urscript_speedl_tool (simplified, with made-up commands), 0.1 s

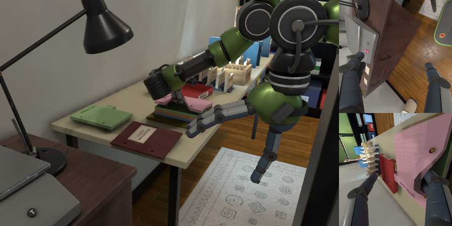R 71 356 1095, 36 58 73, -25 82 -52, 89, tips 0 -50 152, 12 55 151, -12 55 151. L 109 260 448, -59 81 6, 81 59 -6, 126, tips 0 75 145, 12 -74 147, -12 -74 147. Base. Camera 1286, 1 39 92, 100 -3 0

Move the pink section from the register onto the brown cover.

right: speedl(in_tool([0.000, 0.000, 0.000, 0.00, 0.00, 0.00]), a=5)
right: rq_move(79)
right: set_thumb([0.000, 0.019, 0.000])
right: set_index([0.000, -0.018, 0.002])
right: set_middle([0.000, 0.000, 0.000])
left: speedl(in_tool([0.000, 0.000, 0.000, 0.00, 0.00, 0.00]), a=5)
left: rq_move(0)
left: set_thumb([0.000, 0.000, 0.000])
left: set_index([0.000, 0.000, 0.000])
left: set_middle([0.000, 0.000, 0.000])
set_base([0.000, 0.000, 0.00])
